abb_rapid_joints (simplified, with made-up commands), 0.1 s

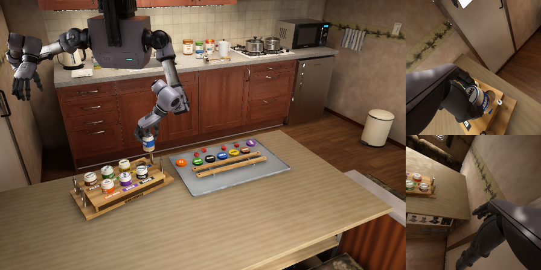R joints 20 67 133 -118 92 -141, 394 -304 1190, 0 0 -100, 100 0 0, 96, tips 15 -12 123, 26 105 124, 5 106 125, -16 106 122, -40 102 103. L joints 18 19 114 59 -109 -46, 465 241 1028, 0 -1 -100, -27 96 -1, 42, tips 15 -19 124, 23 -75 125, 5 -76 125, -12 -43 55, -28 -40 51. Torso joints 788. Base. Camera 1588 599 1673, -87 -9 -48, -10 99 1
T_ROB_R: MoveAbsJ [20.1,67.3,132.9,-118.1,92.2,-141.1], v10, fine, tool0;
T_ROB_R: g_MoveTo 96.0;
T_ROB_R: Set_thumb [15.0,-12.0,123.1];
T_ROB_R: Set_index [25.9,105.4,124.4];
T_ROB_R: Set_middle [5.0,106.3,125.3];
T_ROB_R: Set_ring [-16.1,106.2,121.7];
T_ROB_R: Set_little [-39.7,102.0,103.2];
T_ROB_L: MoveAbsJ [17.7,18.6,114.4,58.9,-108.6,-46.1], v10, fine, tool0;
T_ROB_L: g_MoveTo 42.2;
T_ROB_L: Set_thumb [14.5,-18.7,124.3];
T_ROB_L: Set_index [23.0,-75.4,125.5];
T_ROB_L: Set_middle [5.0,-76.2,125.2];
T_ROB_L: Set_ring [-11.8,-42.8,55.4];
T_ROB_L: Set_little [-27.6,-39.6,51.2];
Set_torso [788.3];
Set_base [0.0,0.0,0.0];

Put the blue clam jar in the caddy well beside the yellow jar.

T_ROB_R: MoveAbsJ [20.0,67.4,132.9,-117.9,92.1,-141.1], v10, fine, tool0;
T_ROB_L: MoveAbsJ [19.9,9.3,110.5,51.0,-113.2,-53.5], v400, fine, tool0;
T_ROB_L: g_MoveTo 27.2;
T_ROB_L: Set_thumb [17.8,-49.8,115.3];
T_ROB_L: Set_index [22.2,-58.4,122.0];
T_ROB_L: Set_middle [5.0,-60.0,119.9];
T_ROB_L: Set_ring [-11.6,-42.0,56.0];
T_ROB_L: Set_little [-27.4,-39.6,51.1];
Set_base [0.0,0.1,0.0];
